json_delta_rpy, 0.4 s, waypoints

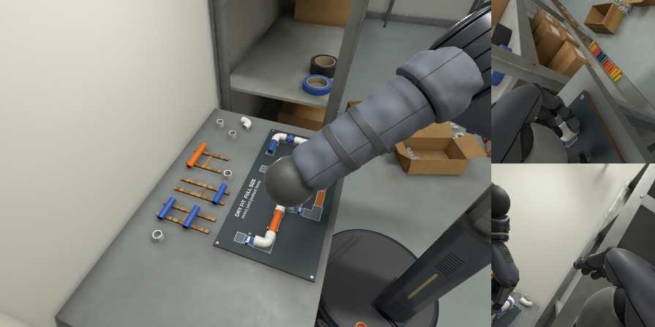R 257 -102 152, 61 61 -50, 35 35 87, 96, tips 15 -12 123, 21 106 124, 4 106 125, -13 107 122, -28 104 102. L 315 84 33, 22 12 -97, -50 86 0, 17, tips 15 -24 124, 17 -68 125, 6 -43 74, -10 -40 66, -21 -39 59. Camera -36 718 700, 54 -41 -73, -61 -79 -1

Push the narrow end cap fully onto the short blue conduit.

{"right": {"position": {"x": 1.7, "y": 1.0, "z": -0.8}, "rotation": {"roll": -0.1, "pitch": 0.1, "yaw": 0.0}, "thumb": {"thumb_x": 0.0, "thumb_y": 0.1, "thumb_z": 0.0}, "index": {"index_x": 0.0, "index_y": -0.1, "index_z": 0.0}, "middle": {"middle_x": 0.0, "middle_y": -0.1, "middle_z": 0.0}, "ring": {"ring_x": 0.0, "ring_y": -0.1, "ring_z": 0.0}, "little": {"little_x": 0.0, "little_y": -0.1, "little_z": 0.0}}, "left": {"position": {"x": 11.5, "y": 6.6, "z": -0.9}, "rotation": {"roll": 0.3, "pitch": -0.4, "yaw": 0.5}, "thumb": {"thumb_x": 0.4, "thumb_y": 0.1, "thumb_z": 0.0}, "index": {"index_x": -3.8, "index_y": -3.3, "index_z": 0.0}, "middle": {"middle_x": -0.1, "middle_y": 0.1, "middle_z": -0.4}, "ring": {"ring_x": 0.0, "ring_y": 0.0, "ring_z": -0.4}, "little": {"little_x": 0.2, "little_y": 0.1, "little_z": 0.0}}}
